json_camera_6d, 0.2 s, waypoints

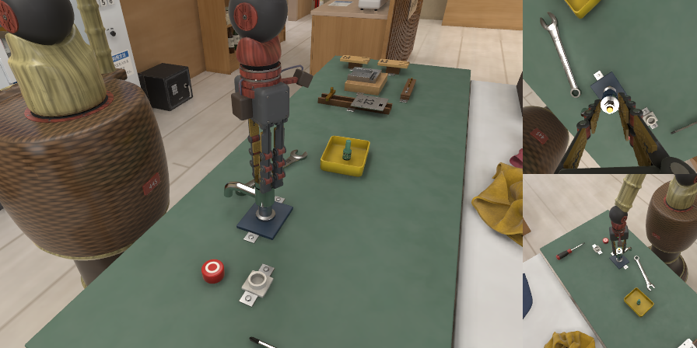R 5 -1 643, 4 82 58, 53 47 -70, 35. Camera 1302, -4 -82 -58
{"arm": {"position": [0.005, -0.001, 0.643], "rotation": [0.847, -0.330, 0.416, 0.530, 0.474, -0.704], "gripper": 0.035}}

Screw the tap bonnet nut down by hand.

{"arm": {"position": [0.005, 0.001, 0.643], "rotation": [0.996, -0.078, 0.052, 0.087, 0.572, -0.816], "gripper": 0.022}}
